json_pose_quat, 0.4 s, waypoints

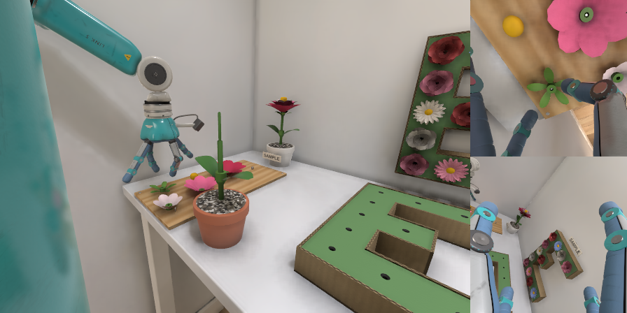R 447 -180 479, 38 92 -7, 92 -38 -7, 126, tips 0 -73 123, 72 0 123, 0 72 123, -72 0 123. L 290 545 63, -1 1 -100, 38 -93 -1, 40, tips 0 27 123, 95 0 109, 0 -27 123, -95 0 109. Base. Head 52 17. Camera 135 73 240, 59 75 -30, 78 -62 0
{"right": {"position": [0.447, -0.180, 0.479], "rotation": [0.399, -0.620, -0.388, -0.553], "gripper": 0.126, "thumb": [0.000, -0.073, 0.123], "index": [0.072, 0.000, 0.123], "middle": [0.000, 0.072, 0.123], "ring": [-0.072, 0.000, 0.123]}, "left": {"position": [0.290, 0.545, 0.063], "rotation": [0.005, -0.981, -0.192, 0.002], "gripper": 0.040, "thumb": [0.000, 0.027, 0.123], "index": [0.095, 0.000, 0.109], "middle": [0.000, -0.027, 0.123], "ring": [-0.095, 0.000, 0.109]}, "base": [0.000, 0.000, 0.000], "head": [0.899, 0.299]}

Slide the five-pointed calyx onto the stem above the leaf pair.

{"left": {"position": [0.288, 0.546, 0.018], "rotation": [0.003, -0.979, -0.202, 0.001], "index": [0.097, 0.000, 0.108], "ring": [-0.097, 0.000, 0.108]}}
